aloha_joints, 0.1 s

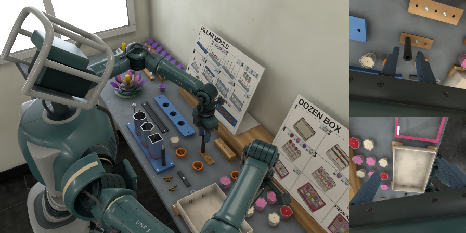R joints 139 73 -128 108 -75 95 -79, 395 -387 232, 0 0 -100, -94 -34 0, 110. L joints 98 9 -108 75 -78 76 -117, 509 10 100, 0 0 -100, 0 -100 0, 32. Torso joints 364. Base. Camera -9 -725 992, 35 66 -66, 88 -48 -1
[1.706, 0.161, -1.882, 1.302, -1.362, 1.332, -2.045, 0.29, 2.419, 1.282, -2.233, 1.881, -1.317, 1.657, -1.386, 1.00, 0.364, 0.000, 0.000, 0.000]

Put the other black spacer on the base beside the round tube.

[1.675, 0.156, -1.896, 1.294, -1.385, 1.305, -2.043, 0.29, 2.419, 1.282, -2.233, 1.881, -1.317, 1.657, -1.386, 1.00, 0.364, 0.000, 0.000, 0.000]
